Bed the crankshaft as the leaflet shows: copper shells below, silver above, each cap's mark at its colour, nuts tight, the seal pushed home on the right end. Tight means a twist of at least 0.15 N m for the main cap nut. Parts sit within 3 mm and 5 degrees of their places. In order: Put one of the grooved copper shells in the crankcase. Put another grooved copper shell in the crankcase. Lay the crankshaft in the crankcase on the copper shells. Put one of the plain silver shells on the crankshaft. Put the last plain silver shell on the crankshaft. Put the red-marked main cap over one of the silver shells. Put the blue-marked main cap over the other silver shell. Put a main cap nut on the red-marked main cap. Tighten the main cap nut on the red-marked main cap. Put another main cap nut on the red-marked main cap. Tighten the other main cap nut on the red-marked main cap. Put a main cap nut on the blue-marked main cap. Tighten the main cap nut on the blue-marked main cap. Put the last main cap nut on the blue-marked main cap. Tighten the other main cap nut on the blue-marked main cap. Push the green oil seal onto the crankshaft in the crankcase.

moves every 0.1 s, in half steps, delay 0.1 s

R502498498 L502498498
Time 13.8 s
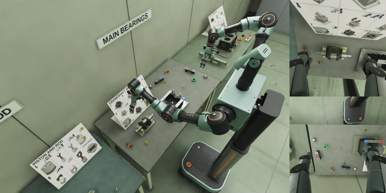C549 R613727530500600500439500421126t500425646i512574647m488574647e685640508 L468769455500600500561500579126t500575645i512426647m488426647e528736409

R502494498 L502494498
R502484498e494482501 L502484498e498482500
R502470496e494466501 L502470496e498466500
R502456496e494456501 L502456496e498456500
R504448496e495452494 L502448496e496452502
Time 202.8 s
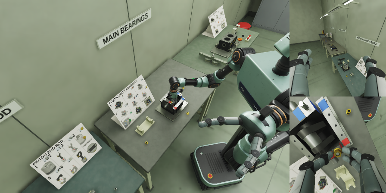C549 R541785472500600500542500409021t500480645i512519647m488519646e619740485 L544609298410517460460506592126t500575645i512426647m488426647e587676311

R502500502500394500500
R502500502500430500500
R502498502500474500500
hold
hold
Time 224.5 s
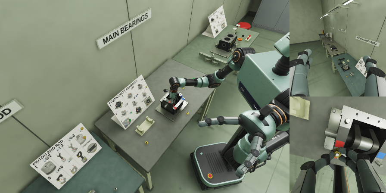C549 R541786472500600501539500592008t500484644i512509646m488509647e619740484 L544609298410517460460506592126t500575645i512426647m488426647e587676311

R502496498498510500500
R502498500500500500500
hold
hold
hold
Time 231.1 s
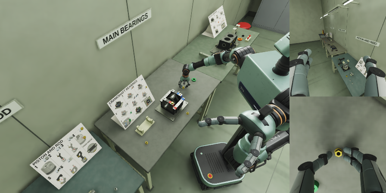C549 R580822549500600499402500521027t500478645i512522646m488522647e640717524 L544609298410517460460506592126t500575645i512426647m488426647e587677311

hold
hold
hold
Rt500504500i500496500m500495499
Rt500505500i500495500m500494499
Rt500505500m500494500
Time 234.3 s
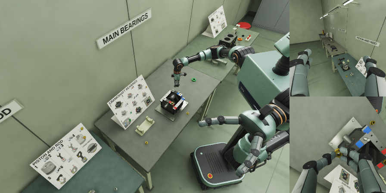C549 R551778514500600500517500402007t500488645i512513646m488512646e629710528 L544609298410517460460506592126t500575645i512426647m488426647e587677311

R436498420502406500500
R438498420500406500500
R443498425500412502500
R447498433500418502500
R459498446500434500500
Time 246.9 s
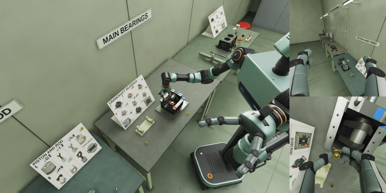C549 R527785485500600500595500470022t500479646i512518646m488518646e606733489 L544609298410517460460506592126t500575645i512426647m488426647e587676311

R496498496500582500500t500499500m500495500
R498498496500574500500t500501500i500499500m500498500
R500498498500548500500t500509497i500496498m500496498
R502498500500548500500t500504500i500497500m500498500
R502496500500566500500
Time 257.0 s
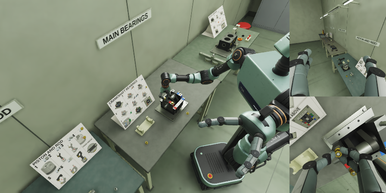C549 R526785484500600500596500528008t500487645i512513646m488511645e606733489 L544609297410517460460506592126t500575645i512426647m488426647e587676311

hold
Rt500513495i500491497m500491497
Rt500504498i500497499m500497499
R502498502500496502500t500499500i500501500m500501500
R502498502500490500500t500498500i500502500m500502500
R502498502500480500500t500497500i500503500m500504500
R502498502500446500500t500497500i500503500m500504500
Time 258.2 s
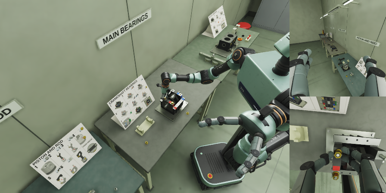C549 R526785485499600500545500589019t500481646i512517646m488516646e606733489 L544609298410517460460506592126t500575645i512426647m488426647e587676311

R502498500500388500500i500501500
R502498500500388500500
R502498500500390500500
R502496500500390500500
R502496500500388502500
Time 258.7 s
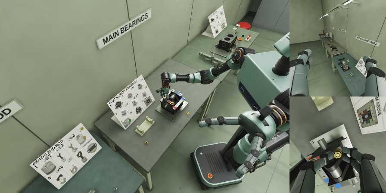C549 R526785485500600500446500584021t500480646i512519646m488518646e606733489 L544609298410517460460506592126t500575645i512426647m488426647e587676311

R502498500502390502500
R504498500502388500500
R504498500500388500500
R502498500500388500500
R502498500502388500500
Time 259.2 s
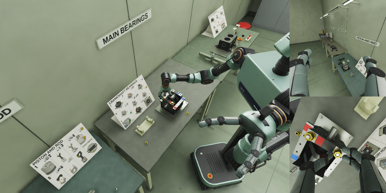C549 R526785485499600500400499496021t500480646i512519646m488518646e606733489 L544609298410517460460506592126t500575645i512426647m488426647e587676311

R502498500502386500500
R502498500500390500500
R502498500500390500500
R502498500500388500500
R502498500502388500500
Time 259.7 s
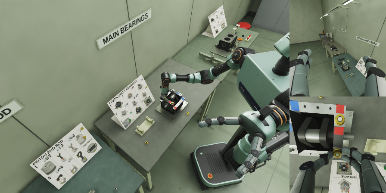C549 R526785485499600500453500412021t500480646i512519646m488518646e606733489 L544609298410517460460506592126t500575645i512426647m488426647e587676311

R502498500502388500500
R502496500500388500500
R502498500500388500500
R502498502500388500500
R502498502500398500500
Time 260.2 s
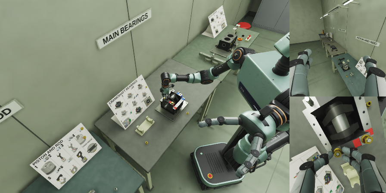C549 R525785485500600500553500415021t500480646i512519646m488518646e605733489 L544609298410517460460506592126t500575645i512426647m488426647e587676311

R502498502500434500500
hold
hold
hold
Rt500505500i500496500m500496500
R504498500500504502500
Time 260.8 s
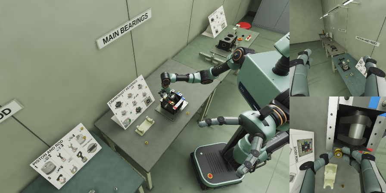C549 R525785485500600500587500450021t500480646i512519646m488518646e605733489 L544609298410517460460506592126t500575645i512426647m488426647e587676311

R504498500500508500500t500505500m500496500
R504496500500514500500t500504500i500496500m500496500
R502498500500536500500t500503499i500499500m500499500
R504498500500562500500t500510496i500495498m500494498
R504498498500588500500t500516493i500490496m500490496
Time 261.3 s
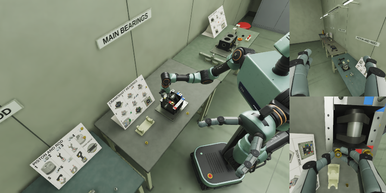C549 R525785485500600500578500438011t500485646i512514646m488513646e606733489 L544609298410517460460506592126t500575645i512426647m488426647e587676311

R504498498500604500500t500515493i500490496m500490496
R504496498500612500500t500516492i500489496m500489495
R504496498500616500500t500516493
R504496498500616500500
R502496498500616500500
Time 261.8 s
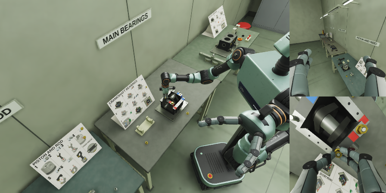C549 R526786485500600500496500400008t500487645i512513646m488512646e606733489 L544609298410517460460506592126t500575645i512426647m488426647e587676311

R502496498500614502500
R502496498500614502500
R500496498500616500500
R500496498500616500500
R500496498500616500500
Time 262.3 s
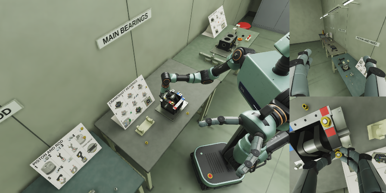C549 R526786485500600500410500456008t500487645i512513646m488512646e606733489 L544609298410517460460506592126t500575645i512426647m488426647e587676311

R500496500500616502500
R498496500500614502500
R498496500500618500500
R498496500500614500500
R498496502500616502500t500515493i500490496m500490496
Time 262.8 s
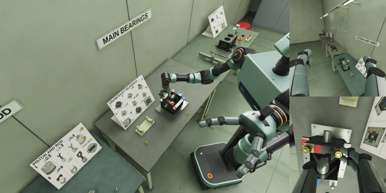C549 R526786485500600500419500558008t500487645i512512646m488512646e606733489 L544609298410517460460506592126t500575645i512426647m488426647e587676311

R500496502500616502500
R500496502500614500500
R500496502500616500500
R500496504500616502500
R502496504500614502500
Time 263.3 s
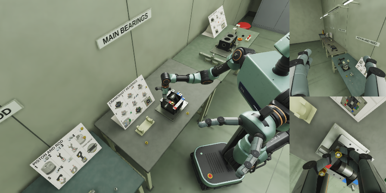C549 R526786484500600500513500599008t500487645i512513646m488512646e605733488 L544609297410517460460506592126t500575645i512426647m488426647e587676311

R502496504500614500500
R502496504500614500500
R502496504500606500500
R504496502500568500500t500514494
R504496502500526500500
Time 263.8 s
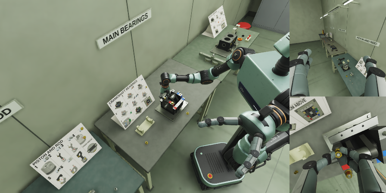C549 R525786485500600500592500539008t500487645i512513646m488512646e605733488 L544609298410517460460506592126t500575645i512426647m488426647e587676311

hold
hold
R504496502500498502500t500511496i500493498m500492497
R504496502500496502500t500504499i500498499m500497499
R504496502500490500500t500499500i500501500m500501500
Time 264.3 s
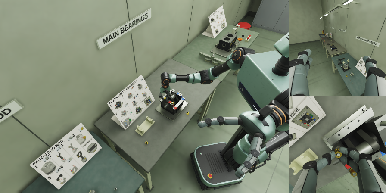C549 R525786485499600500596501528009t500486646i512513646m488512646e606733489 L544609298410517460460506592126t500575645i512426647m488426647e587676311

R504498502500480500500t500498500i500502500m500502500
R504498502500446500500t500497499i500503500m500504500
R504498500502410500500t500497499i500504500m500505500
R502498500502392500500i500503500
R502498500500388500500t500498500m500502500
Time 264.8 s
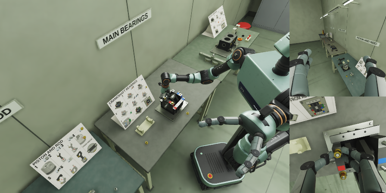C549 R526786485500600500571500570017t500482645i512516646m488516646e606733489 L544609298410517460460506592126t500575645i512426647m488426647e587676311

R502498500500386500500t500499500
R502498500500388500500
R502498500500388500500m500501500
R502498500500390500500i500501500
R502498500500388500500
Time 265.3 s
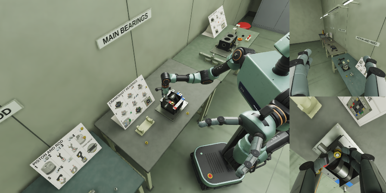C549 R526786485500600500474500597020t500480645i512517646m488518646e606733489 L544609298410517460460506592126t500575645i512426647m488426647e587676311

R502498500500390500500
R502496500500390500500
R504496500500390500500
R504498500500388500500
R502498500500390500500m500501500
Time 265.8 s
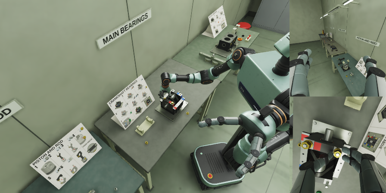C549 R526786485500600500404500527021t500480645i512518646m488518646e606733489 L544609298410517460460506592126t500575645i512426647m488426647e587676311

R502498500500388500500
R502498500500390500500
R502498500500390500500
R502498500500388500500
R502498500500388500500
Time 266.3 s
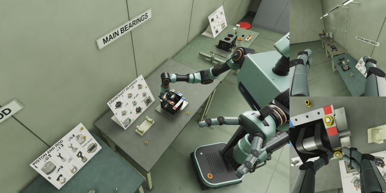C549 R526786485500600500428500430021t500480645i512518646m488519646e606733489 L544609298410517460460506592126t500575645i512426647m488426647e587676311

R502498500500390500500
R502496500500388500500
R502496500500390502500
R502498500500390502500
R504498500502388500500
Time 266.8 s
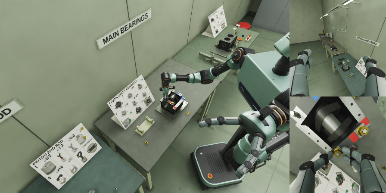C549 R526786485499600500524500403021t500480645i512518646m488519646e606733489 L544609298410517460460506592126t500575645i512426647m488426647e587676311

R504498500502390500500
R504498500500396500500
R504498502500434500500
hold
R502498500500496500500
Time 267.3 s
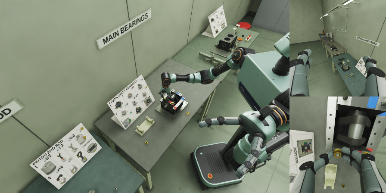C549 R526786485500600500587500450021t500480645i512518646m488519646e606733489 L544609298410517460460506592126t500575645i512426647m488426647e587676311

R502498500
hold
Rt500504500i500497500m500497500
R500498500500506502500m500496500
R500498498500510502500t500504500i500496500
R502498500500512500500t500504500i500496500m500496500
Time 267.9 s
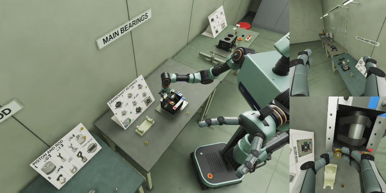C549 R526786485499600500586501449016t500483645i512516646m488517646e606733489 L544609298410517460460506592126t500575645i512426647m488426647e587676311

R502498500500518500500m500496500
R502498500500538500500t500501499i500501500m500501500
R504498498500562500500t500508496i500495498m500496498
R504498498500588500500t500515493i500489496m500490496
R504498500500604500500t500516493i500488496m500489496
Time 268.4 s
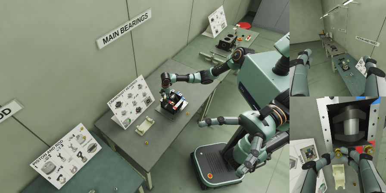C549 R525786485499600500566501425011t500485645i512514646m488513646e606733489 L544609298410517460460506592126t500575645i512426647m488426647e587676311

R504496500500610500500t500519491i500486494m500488495
R504496498500614500500t500521489i500485493m500487494
R502496498500612500500t500522489i500484493m500486494
R502496498500612502500t500521489
R502496498500612502500t500520490
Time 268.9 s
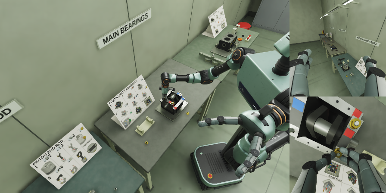C549 R526786485500600500472500404008t500487645i512513646m488512645e605733489 L544609298410517460460506592126t500575645i512426647m488426647e587676311

R502496498500614502500
R500496498500612500500
R500496498500614500500t500519490i500485493m500488494
R500496498500612500500
R498496498500612502500
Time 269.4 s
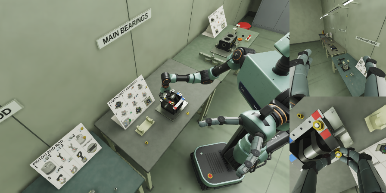C549 R526786485500600500402500478008t500487645i512513646m488511645e606733489 L544609298410517460460506592126t500575645i512426647m488426647e587676311

R498496498500610502500
R498496498500612502500
R498496500498612502500
R498496500498612502500
R498496500500610500500t500520490m500487494
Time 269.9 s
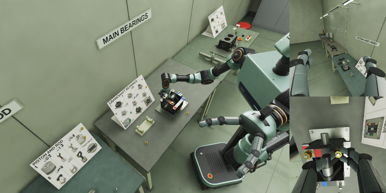C549 R526786485500600500433499574008t500487645i512513646m488511645e606733488 L544609298410517460460506592126t500575645i512426647m488426647e587677311

R498496502500610500500
R498496502500584502500
R498496502500556502500
R498496502500530502500
hold
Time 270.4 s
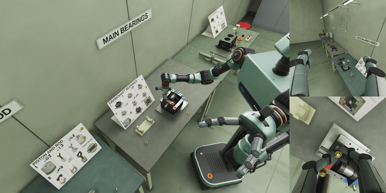C549 R526786484500600501510499600008t500487645i512513646m488512645e606733488 L544609297410517460460506592126t500575645i512426647m488426647e587677311

hold
R502498500500500500500
hold
hold
hold
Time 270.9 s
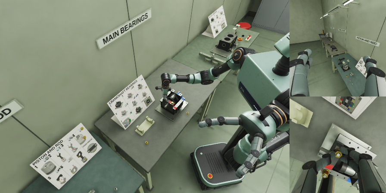C549 R526786484500600501515499599008t500487644i512513646m488512645e606733488 L544609298410517460460506592126t500575645i512426647m488426647e587676311

R500498504498498502500t500517492i500487494m500488495
R500496504498494502500t500507497i500494498m500495498
R498496504500490500500t500499500i500501500m500501500
R498496504500486500500t500498500i500502500m500502500
R498496504498476500500t500498500i500504500m500504500
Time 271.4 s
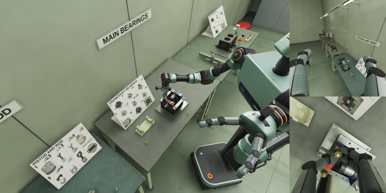C549 R526786485500600500510500600011t500485645i512513646m488512645e606733488 L544609297410517460460506592126t500575645i512426647m488426647e587676311

R501494506498470500500t500498499
R500494504500480500500
R502496502500492500500
hold
Rt500502500
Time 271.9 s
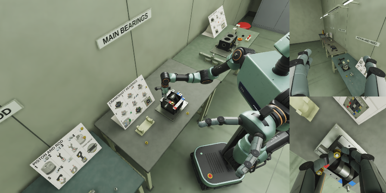C549 R525785485500600499493501600018t500481644i512517646m488516645e605733489 L544609298410517460460506592126t500575645i512426647m488426647e587676311

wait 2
R506500499500502500500t500499501i500497501m500499502
R508502497500504500500t500498501m500498502
R506500497500500500500i500496500m500497501
R502498498500494502500t500499500i500495500m500495500
Ri500495500m500494500
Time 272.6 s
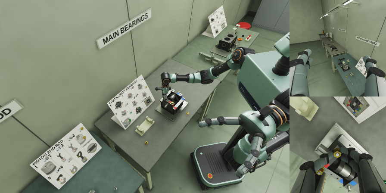C549 R526786485500600499494501600017t500480646i512514647m488514647e606733489 L544609298410517460460506592126t500575645i512426647m488426647e587676311

R504498498500502500500i500495500m500494500
Ri500494500m500497500
R502498500500504500500i500494499m500500499
R502498500500508500500t500503499i500497498m500496498
R504498498500510500500t500512496i500491496m500489496
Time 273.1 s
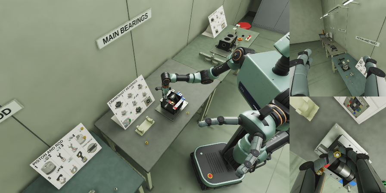C549 R526786485500600500494500600012t500480646i512509648m488510647e606733489 L544609298410517460460506592126t500575645i512426647m488426647e587676311

R504496498500516500500t500521491i500484492m500482492
R504496496500524500500t500527486i500478488m500476488
R504496496500526500500
R504496496498526500500
R504496498498526500500
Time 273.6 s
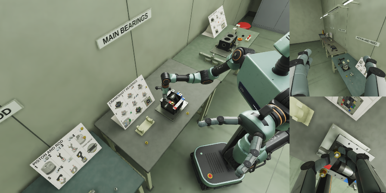C549 R526786485500600500512500599007t500484644i512509647m488509647e606733489 L544609298410517460460506592126t500575645i512426647m488426647e587676311

R502496498498528500500
R502496496498528500500
R502496496498526502500
R502496498498520502500
R502496498498514500500
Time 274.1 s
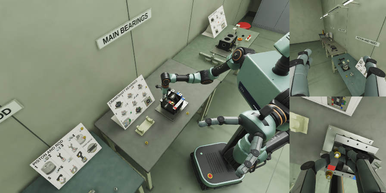C549 R526786485500600500535500594007t500484644i512509647m488509647e606733489 L544609298410517460460506592126t500575645i512426647m488426647e587676311

R502496498498510500500
R502496498498510502500
R504496498498508502500
R502496498498508500500
R502496498498510500500
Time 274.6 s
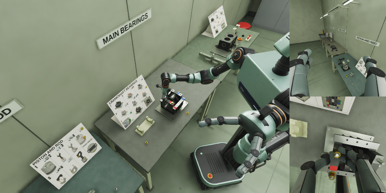C549 R526786485500600500544500590007t500484644i512509647m488509647e606733489 L544609298410517460460506592126t500575645i512426647m488426647e587676311

R502496498498510502500
R502498498500498500500
hold
hold
hold
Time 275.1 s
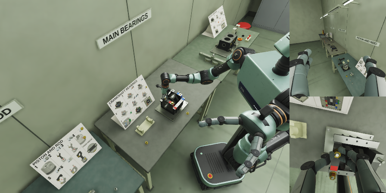C549 R526786485501600501546499589007t500484644i512509647m488509647e605733488 L544609298410517460460506592126t500575645i512426647m488426647e587676311

hold
R502496500498520502500
R502496500498536502500
R504496500498528500500
R504496500498512500500
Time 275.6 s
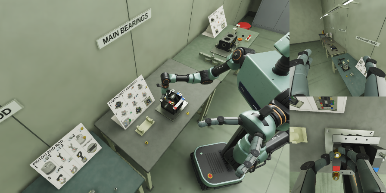C549 R526786485501600501559499580007t500484644i512508647m488509647e605733488 L544609298410517460460506592126t500575645i512426647m488426647e587676311

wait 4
Rt500523488i500481489m500479488
Rt500512495i500494495m500492494
Rt500498500i500508499m500507498
R504496500t500493501i500513500m500512499
Rt500492502i500513501m500513501
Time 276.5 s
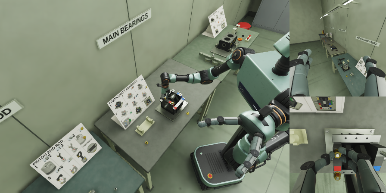C549 R526786485501600500561499579009t500484644i512511646m488511646e605733488 L544609298410517460460506592126t500575645i512426647m488426647e587676311

Rt500494501m500508501
Rt500498500i500503500
Rm500500501
Rt500501500i500499500m500499500
Rm500499500
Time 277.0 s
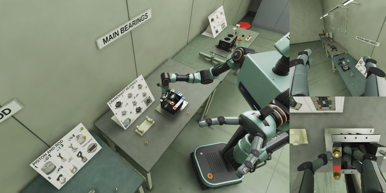C549 R526786485501600500562500579028t500477645i512522646m488522647e605733489 L544609298410517460460506592126t500575645i512426647m488426647e587676311

hold
hold
R512476497
R524458494500494500500
R539464488500466500500
